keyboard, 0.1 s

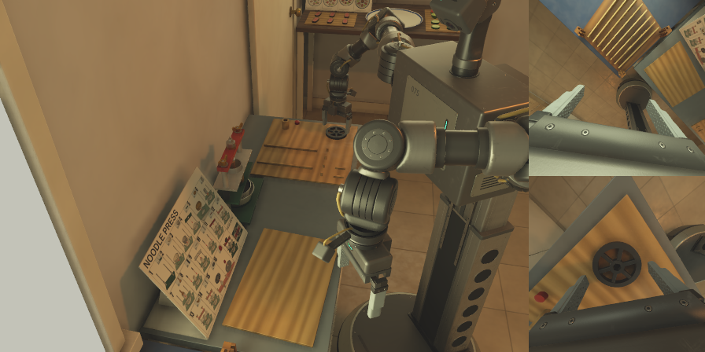R 265 1121 1770, 0 100 0, 76 0 -65, 105. L 143 697 571, 0 100 0, -31 0 95, 110. Base. Camera 1168, -2 61 79, 100 4 0

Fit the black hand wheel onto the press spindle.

R> d1
